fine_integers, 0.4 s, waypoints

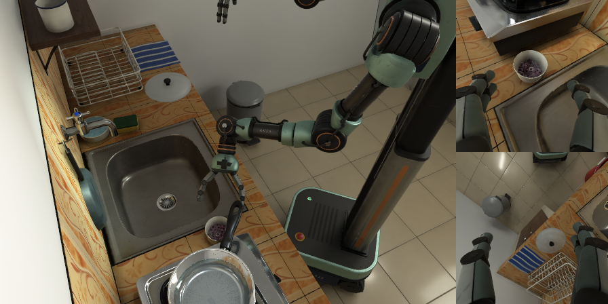R 657 -237 1162, 0 0 -100, 0 100 0, 126, tips 0 -75 146, 12 74 147, -12 74 147. L 438 433 894, -15 75 -65, 98 21 1, 119, tips 0 69 146, 12 -67 147, -12 -67 147. Camera 208 1015 1866, 22 -61 -76, -94 -34 0
65661,-23749,116228,-3,-31392,20,12610,0,-7487,14559,1151,7361,14675,-1152,7361,14675,43798,43286,89385,-14955,-18478,-7002,11893,0,6883,14577,1152,-6720,14695,-1151,-6721,14695

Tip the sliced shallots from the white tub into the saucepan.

65655,-23759,116238,-2,-31405,17,12610,0,-7487,14560,1151,7360,14675,-1152,7360,14675,43308,44504,88355,-14938,-18532,-6954,11064,0,6383,14577,1152,-6320,14695,-1151,-6321,14695
